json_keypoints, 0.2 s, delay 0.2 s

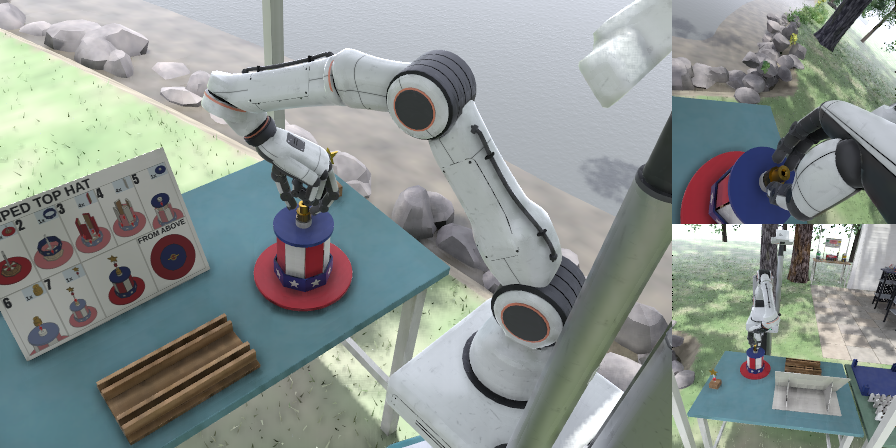R 584 43 1020, 0 1 -100, -69 -72 0, 27, tips 21 43 176, 33 92 178, 9 91 178, -15 60 82, -32 58 74. Base. Camera -168 661 1857, 53 -51 -68, -66 -75 4
{"arm": {"points": [584.0, 42.0, 1139.7, 599.9, 59.6, 1019.7, 567.5, 25.7, 1019.6], "thumb": [21.2, 43.3, 176.2], "index": [33.3, 91.5, 177.8], "middle": [8.5, 91.4, 177.8], "ring": [-14.6, 60.0, 81.9], "little": [-31.5, 58.3, 74.4]}, "base": [0.0, 0.0, 0.000]}

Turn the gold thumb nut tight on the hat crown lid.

{"arm": {"points": [581.8, 43.9, 1141.1, 578.4, 63.6, 1021.2, 583.9, 24.9, 1021.1], "thumb": [21.2, 45.9, 176.1], "index": [33.3, 87.7, 177.8], "middle": [9.1, 83.4, 177.8], "ring": [-14.6, 56.6, 94.2], "little": [-30.1, 55.1, 84.3]}, "base": [-0.1, 0.2, 0.001]}
